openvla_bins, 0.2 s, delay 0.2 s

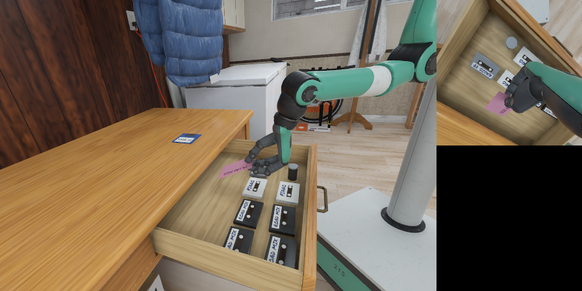R 109 53 668, -74 45 50, 59 79 17, 0, tips 21 47 152, 29 65 154, 6 67 154. Camera 434, -9 -91 -41

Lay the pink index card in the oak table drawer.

103 134 143 127 135 127 0 128 128 128 128 128 128 128 128 128
